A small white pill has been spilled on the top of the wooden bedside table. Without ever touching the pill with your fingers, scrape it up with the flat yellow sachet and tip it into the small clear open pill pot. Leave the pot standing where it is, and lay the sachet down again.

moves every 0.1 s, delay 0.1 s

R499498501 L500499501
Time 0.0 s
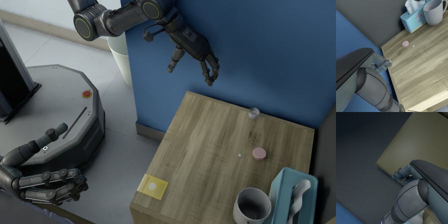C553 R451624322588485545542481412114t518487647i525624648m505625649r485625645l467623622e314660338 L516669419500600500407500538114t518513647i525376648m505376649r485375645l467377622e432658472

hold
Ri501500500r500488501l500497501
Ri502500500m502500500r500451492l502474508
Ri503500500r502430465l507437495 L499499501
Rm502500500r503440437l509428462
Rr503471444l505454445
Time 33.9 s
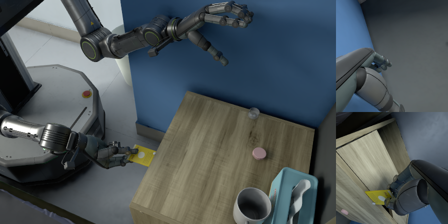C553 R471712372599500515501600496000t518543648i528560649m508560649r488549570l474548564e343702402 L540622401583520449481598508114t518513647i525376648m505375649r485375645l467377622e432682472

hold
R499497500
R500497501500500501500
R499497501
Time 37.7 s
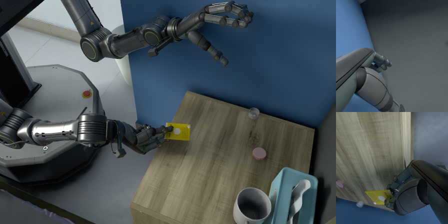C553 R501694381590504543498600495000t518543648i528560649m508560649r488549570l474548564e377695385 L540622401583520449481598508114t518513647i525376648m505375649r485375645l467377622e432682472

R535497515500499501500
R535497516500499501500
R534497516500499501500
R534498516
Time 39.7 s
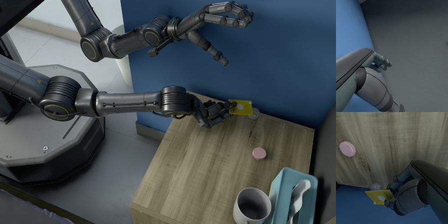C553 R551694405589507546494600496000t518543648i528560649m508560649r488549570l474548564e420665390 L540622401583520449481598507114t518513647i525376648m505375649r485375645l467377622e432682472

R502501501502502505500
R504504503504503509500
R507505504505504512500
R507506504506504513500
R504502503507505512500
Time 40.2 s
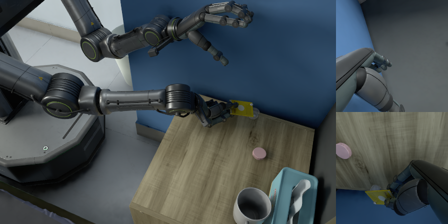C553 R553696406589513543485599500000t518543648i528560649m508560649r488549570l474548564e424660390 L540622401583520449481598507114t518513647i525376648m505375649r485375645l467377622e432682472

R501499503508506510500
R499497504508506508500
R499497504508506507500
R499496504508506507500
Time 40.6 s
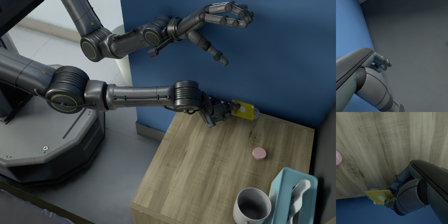C553 R554697407590521539473596511000t518543648i528560649m508560649r488549570l474548564e429653389 L540622401583520449481598507114t518513647i525376648m505375649r485375645l467377622e432682472

R499496503509506507500
R499496503509506507500
R499495503509506507500
R499496503509506508500
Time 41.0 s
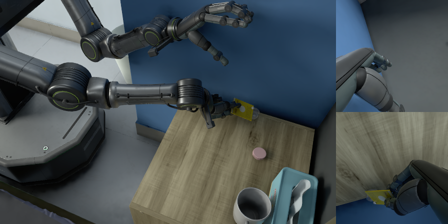C553 R555696408591525534466591523000t518543648i528560649m508560649r488549570l474548564e431650389 L540622401583520449481598507114t518513647i525376648m505375649r485375645l467377622e432682472

R499496503508506507500
R499496502506504505500
hold
hold
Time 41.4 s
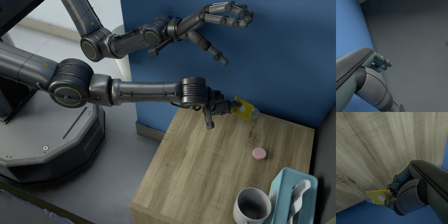C553 R555696409591530530461585535000t518543648i528560649m508560649r488549570l474548564e434646388 L540622401583520449481598507114t518513647i525376648m505375649r485375645l467377622e432682472

hold
hold
hold
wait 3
R489496494499499499500
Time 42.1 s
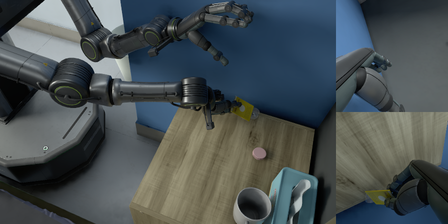C553 R555696409590530530460585535000t518543648i528560649m508560649r488549570l474548564e434645388 L540622401583520449481598507114t518513647i525376648m505375649r485375645l467377622e432682472

R479493487498497498500
R468493479496496497500
R462491475496495496500
R457492472495494495500
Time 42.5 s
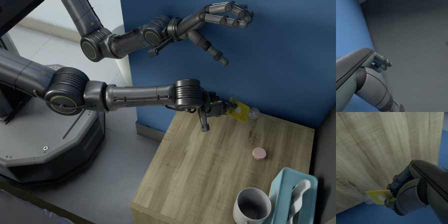C553 R549694405590529532461586532000t518543648i528560649m508560649r488549570l474548564e428655386 L540622401583520448481598507114t518513647i525376648m505375649r485375645l467377622e432682472

R452492468495494494500
R448494464494494494500
R446495463494495494500
R445497462494496493500
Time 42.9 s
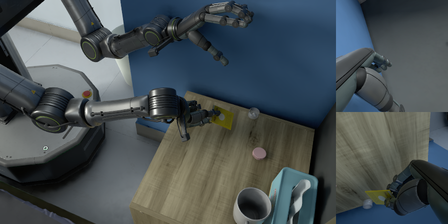C553 R533691394589526537464590524000t518543648i528560649m508560649r488549570l474548564e414670382 L540622401583520448481598507114t518513647i525376648m505375649r485375645l467377622e432682472

R445500462494497493500
R444503462494499493500
R445505462494500493500
R445508463494501492500
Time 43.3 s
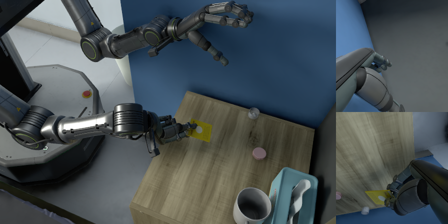C553 R511691379590521538472595515000t518543648i528560649m508560649r488549570l474548564e393685374 L540622401583520448481598508114t518513647i525376648m505375649r485375645l467377622e432682472

R446511463493503492500
R447514464493505492500
R448518465493507492500
R450521466493508492500
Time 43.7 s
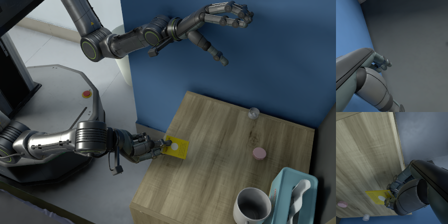C553 R495694366593516533480598509000t518543648i528560649m508560649r488549570l474548564e377692369 L540622400583520448481598508114t518513647i525376648m505375649r485375645l467377622e432682472

R452524467492510493500
R457525470493511493500
R467521477494510495500
R478516485496507496500
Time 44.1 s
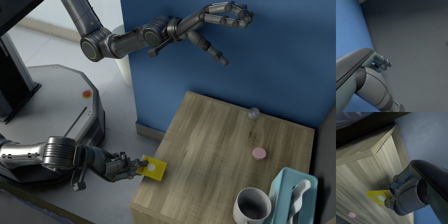C553 R478702354597510521489599502000t518543648i528560649m508560649r488549570l474548564e354698368 L540622400583520448481598508114t518513647i525376648m505375649r485375645l467377622e432682472

R490512493497504497500
R497512497
R500509500
R501506500500500499500
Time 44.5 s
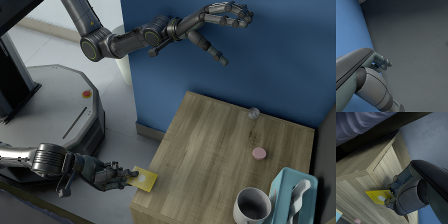C553 R473708349599507515493600498000t518543648i528560649m508560649r488549570l474548564e346700371 L540622400583520449481598508114t518513647i525376648m505375649r485375645l467377622e432682472

hold
hold
hold
hold
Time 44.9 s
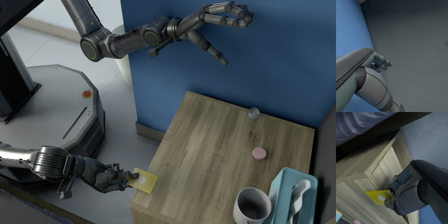C553 R473710349599506515494600498000t518543648i528560649m508560649r488549570l474548564e345700371 L540622400583520449481598508114t518513647i525376648m505375649r485375645l467377622e432682472

hold
hold
R501499501
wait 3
Rt500504499i500499500m499498500
Rt500501500m500499500
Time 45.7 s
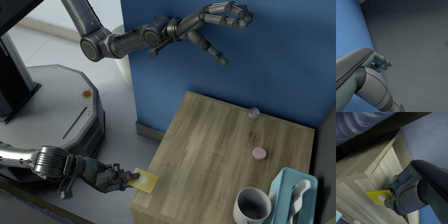C553 R473710349599506515494600498000t518543648i528560649m508560649r488549570l474548564e346700371 L540622400583520449481598508114t518513647i525376648m505375649r485375645l467377622e432682472

Rt500499500i500501500m500501500
hold
Rt500499500i500501500m500502500
Rt500499500i500502500
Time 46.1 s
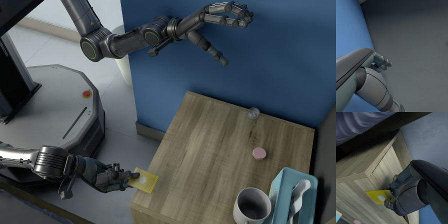C553 R473710349599506515494600498002t518542648i528562649m508561649r488549570l474548564e346700371 L540622400583520449481598508114t518513647i525376648m505375649r485375645l467377622e432682472

Rt500496500i500504500m500504500
Rt500493500i500510500m500510500r500500502l500500502
Rt500491500i500513500m500514500r500499505l501498503
Rt500494500r500499505l501498504
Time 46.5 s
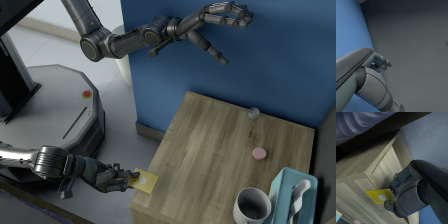C553 R473710349599506515494600498017t518535648i528570649m508571649r488549572l474548565e346700371 L540622400583520449481598508114t518513647i525376648m505375649r485375645l467377622e432682472

Rt500498500i500506500r500499505l501499504
Rt500501500l501499503
R498499502500500501500t500502500r500500503l500500502
R492498504499500503500l500500502
